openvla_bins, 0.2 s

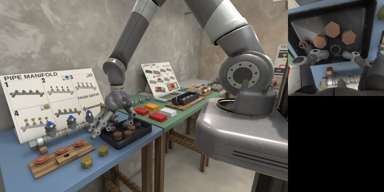R -113 147 681, 1 96 27, -83 16 -53, 37, tips 0 -32 158, 30 124 157, 0 29 160, -30 124 157. Base. Camera 1199, -1 -96 -27

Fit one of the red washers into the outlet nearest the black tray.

128 120 126 128 128 128 62 128 128 128 128 128 128 128 128 128 128 128 128 128 128 128
